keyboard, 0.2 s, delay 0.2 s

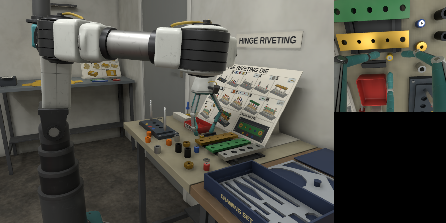R 129 315 870, 0 100 0, -99 0 11, 59, tips 0 -34 200, 32 18 200, -32 19 200. Base. Camera 356, 0 27 96, 100 0 0

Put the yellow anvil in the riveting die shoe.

> x27 index -1 -1 0 middle 1 -1 0
